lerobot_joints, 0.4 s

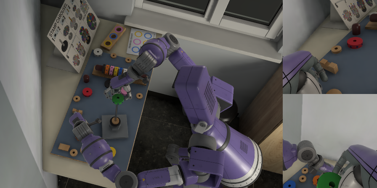R joints 147 33 -68 103 91 -84 67, 509 3 291, -8 33 -94, 97 24 0, 31, tips 15 15 110, 16 78 110, 6 45 63, -10 43 56. L joints 117 29 -74 70 93 -59 8, 661 30 33, -19 -28 -94, -82 58 0, 27, tips 16 -18 107, 16 -75 108, 6 -44 74, -10 -40 66. Torso joints 244. Base. Camera 390 740 1539, 2 -54 -84, -97 -21 12
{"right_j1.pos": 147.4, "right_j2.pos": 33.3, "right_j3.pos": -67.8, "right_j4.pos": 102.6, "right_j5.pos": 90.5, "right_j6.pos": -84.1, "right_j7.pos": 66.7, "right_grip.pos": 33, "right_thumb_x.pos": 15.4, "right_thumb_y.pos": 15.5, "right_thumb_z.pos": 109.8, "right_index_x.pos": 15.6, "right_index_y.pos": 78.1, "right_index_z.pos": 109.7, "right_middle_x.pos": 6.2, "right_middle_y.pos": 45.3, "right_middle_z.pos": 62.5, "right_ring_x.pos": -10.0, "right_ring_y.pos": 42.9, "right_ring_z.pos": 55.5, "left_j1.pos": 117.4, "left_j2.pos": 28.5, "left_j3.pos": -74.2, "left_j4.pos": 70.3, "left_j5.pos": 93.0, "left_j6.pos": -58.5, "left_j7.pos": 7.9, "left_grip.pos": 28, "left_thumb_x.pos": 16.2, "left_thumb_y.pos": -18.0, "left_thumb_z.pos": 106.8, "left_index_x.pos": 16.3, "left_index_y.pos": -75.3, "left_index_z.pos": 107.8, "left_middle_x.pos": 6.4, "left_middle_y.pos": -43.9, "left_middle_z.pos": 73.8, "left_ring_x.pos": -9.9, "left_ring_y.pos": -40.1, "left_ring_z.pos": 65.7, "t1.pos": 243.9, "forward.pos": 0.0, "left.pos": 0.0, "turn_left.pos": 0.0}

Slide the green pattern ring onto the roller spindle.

{"right_j1.pos": 146.3, "right_j2.pos": 33.8, "right_j3.pos": -68.2, "right_j4.pos": 103.9, "right_j5.pos": 89.6, "right_j6.pos": -83.3, "right_j7.pos": 67.3, "right_grip.pos": 17, "right_thumb_x.pos": 16.0, "right_thumb_y.pos": 23.3, "right_thumb_z.pos": 108.3, "right_index_x.pos": 16.5, "right_index_y.pos": 70.4, "right_index_z.pos": 108.3, "right_middle_x.pos": 6.2, "right_middle_y.pos": 44.5, "right_middle_z.pos": 63.1, "right_ring_x.pos": -9.9, "right_ring_y.pos": 42.5, "right_ring_z.pos": 55.9, "left_j1.pos": 117.4, "left_j2.pos": 28.5, "left_j3.pos": -74.2, "left_j4.pos": 70.4, "left_j5.pos": 93.0, "left_j6.pos": -58.5, "left_j7.pos": 7.9, "left_grip.pos": 28, "left_thumb_x.pos": 15.8, "left_thumb_y.pos": -18.0, "left_thumb_z.pos": 107.3, "left_index_x.pos": 16.3, "left_index_y.pos": -74.6, "left_index_z.pos": 107.6, "left_middle_x.pos": 6.5, "left_middle_y.pos": -44.0, "left_middle_z.pos": 73.6, "left_ring_x.pos": -9.9, "left_ring_y.pos": -40.2, "left_ring_z.pos": 65.4, "t1.pos": 243.9, "forward.pos": -0.2, "left.pos": 0.2, "turn_left.pos": 0.0}
